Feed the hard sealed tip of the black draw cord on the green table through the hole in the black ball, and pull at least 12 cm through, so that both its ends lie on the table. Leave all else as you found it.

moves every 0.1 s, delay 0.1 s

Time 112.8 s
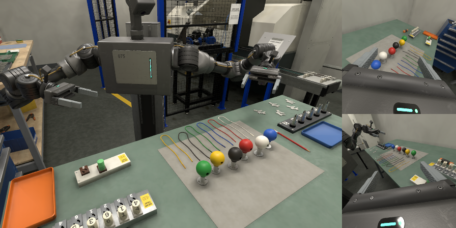C530 R429571410598519489491490401110e322589458 L591570435449531420416502554110e604584539

hold
R500499500 L500499500
R500496500e500496500 L500495500e500496500
R500491500e500491500 L500491500e500491500
R500486500e500486500 L500487500e500486500
R500483500e500483500 L500483500e499483501
R500479500e500480500 L500479500e500480500
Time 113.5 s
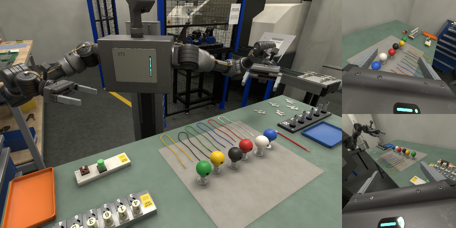C530 R429568410598519489491490401110e322586457 L591567435449531420416502554110e604581539

R500476500e500477499 L500476500e501477500
R499474500e500476498 L500474501e501477499
R499476500e500477499 L500476501e501478499
R500479500e500479500 L500479500e500479500
R500480500e500479500 L500480499e500479500
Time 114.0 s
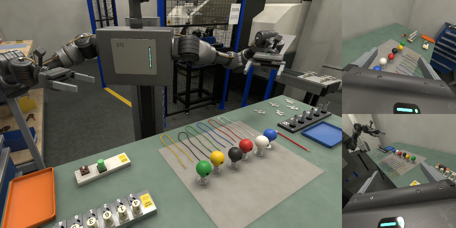C530 R429557410598519489491490401110e322574457 L591556435449531420416502554110e605569539

R500479500e500479500 L500479500e500479500
R500478501e500479500 L500478500e500479500
R500479501e500479500 L500479500e500479500
R500480500e500480500 L500480500e500480500
R500481500e500481500 L500481500e500481500
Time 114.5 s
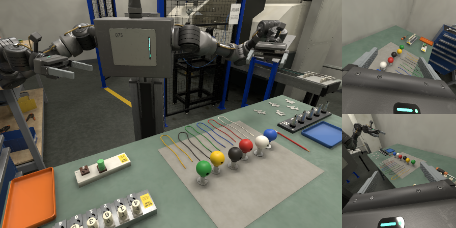C530 R429544410598519489491490401110e322563457 L591544435449531420416502554110e605558539

R500481500e500481500 L499480500e500481500
R500480500e500481500 L499480500e500481500
R500480500e500480500 L500480500e500480500
R500480500e500480500 L500480500e500480500
R500480500e500480500 L500480500e500480500
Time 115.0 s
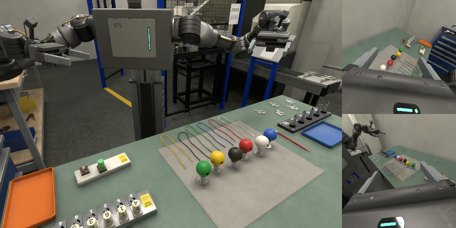C530 R429535410598519489491490401110e322553457 L591534435449531420416502554110e605548539

R499480500e500481500 L500481500e500481500
R500481500e500481500 L500481500e500481500
R500481500e500481500 L500481500e500481500
R500481500e500481500 L500481500e499481500
R500480500e500480501 L500480500e499480500
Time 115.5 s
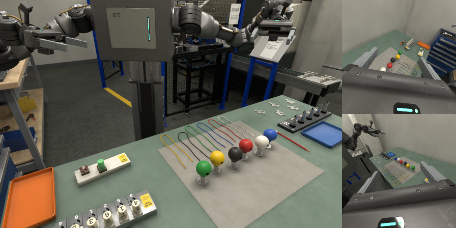C530 R429524410598519489491490401110e322543457 L591523435449531420416502554110e605538539

R500478500e500478500 L500478501e500478500
R500478500e500478500 L500478501e500478500
R500479500e500479500 L500478500e500478500
R500479500e500479501 L500479500e500479500
R500479500e500478501 L500479500e500478500
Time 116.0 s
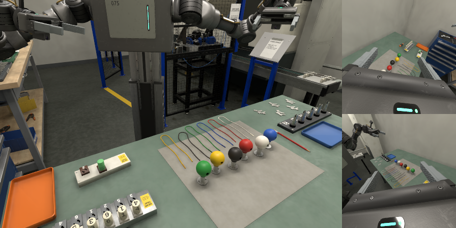C530 R429513410598519489491490401110e322532457 L591512435449531420416502554110e605527539

R499478500e500477501 L500478500e500477501
R499478501e500478501 L500478500e500477501
R500480500e500479501 L499480500e499479501
R500485500e500482502 L499485500e498483501
R500490500e500488501 L500490500e499488501
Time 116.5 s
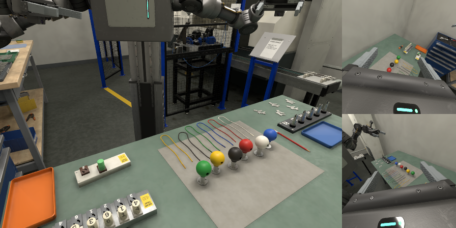C530 R429502410598519489491490401110e322520457 L591501435449531420416502554110e605515539

R500494500e500494500 L500494500
L500497500
hold
hold
L498505498501499500500
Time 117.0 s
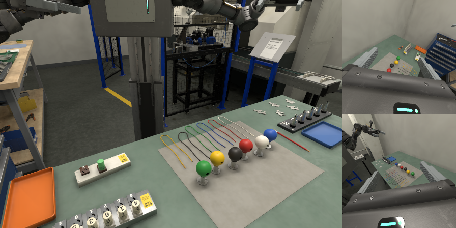C530 R429499410598519489491490401110e322517458 L591498435449531420416502554110e604512540

L496512494503497500490
L493524488506494500500
L490535483508491499480e498509497
L487545479510489499500e499511493
L486549478511488499491e501509490
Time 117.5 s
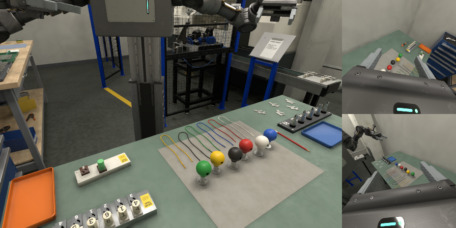C530 R429499410598519489491490401110e322517458 L587510430458539418411497545090e604514539

L485552477512487499500e504506486
L486552477512487499490e507503481
L486552477512487499500e510500476
L485553477513487499491e513498470
L483552478512487499500e513496464
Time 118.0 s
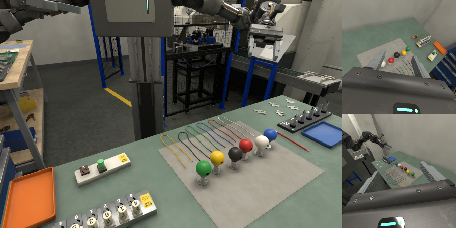C530 R429499410598519489491490401110e322517458 L580537417476557421403491523064e606517531

L483549480511487499492e513494461
L488535487508491499500
L493519494504495499500
L495511497502497500500
L495509498502497500500
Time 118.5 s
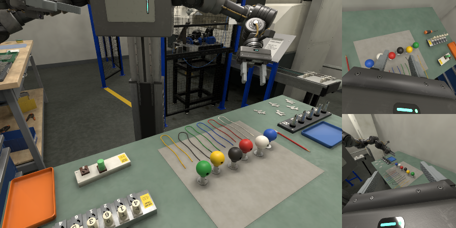C530 R429499410598519489491490401110e322517458 L574556410489568427401490506054e612515515

L496509497502497500500
L496510496502497500500
L496510496503498500500e505490485
L499509497503497499500e512472484
L501508498502497499500e515448478
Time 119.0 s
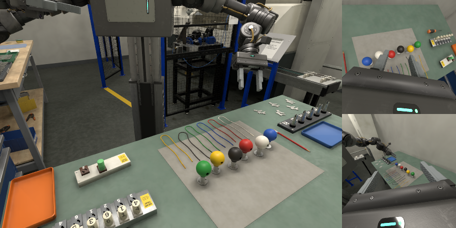C530 R429499410598519489491490401110e322517458 L572561408493571430401490500054e614512509

L494512496502497500493e513440462
L483526491505494500500e505446429
L477540486507490500488e491461401
L474547485508487499500e477482392
L469549488508487499496e466506401
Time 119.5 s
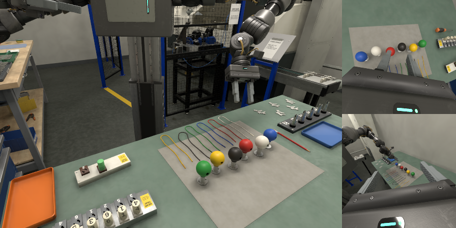C530 R429499410598519489491490401110e322517458 L566574404502576436401491487042e617486480

L466546491508487499500e456521411
L466544495507487499497e449531423
L464543496506487499500e442540433
L463542496505487499500e435542442
L466539496505488499500
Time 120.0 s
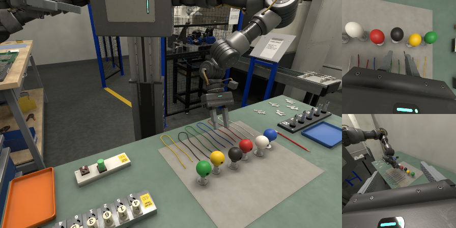C530 R429499410598519489491490401110e322517458 L547598400516584448407495464035e594498435

L470534496505489498497
L479524497504491498500
L487515499502494499500
L496506500
L499502500
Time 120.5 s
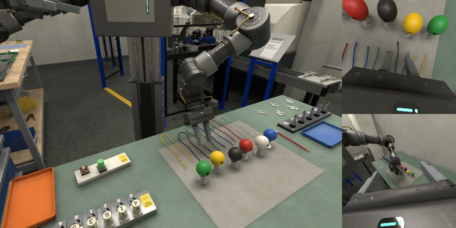C530 R428499410598518489491490401110e322517458 L535611398525586456413500450032e569513420

hold
L500500500
hold
hold
hold
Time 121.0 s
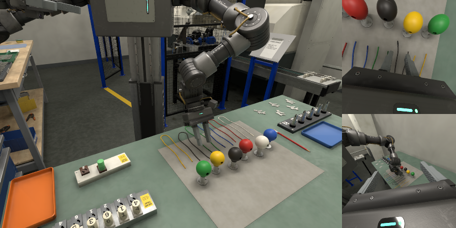C530 R428499410598518489491490401110e322517458 L535612398525586456413500450032e568513420

L500504500500500500478
L499509501
L498515502
L497519502
L499519501
L500515500
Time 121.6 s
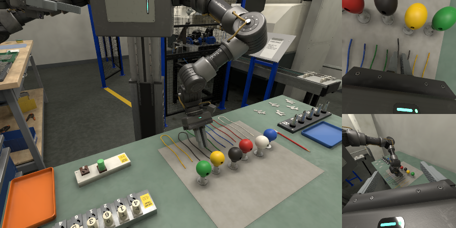C530 R429499410598519489491490401110e322517458 L534618398525586456414500450010e566517420

L500511501
L499508501
L499504500
L500502500
hold
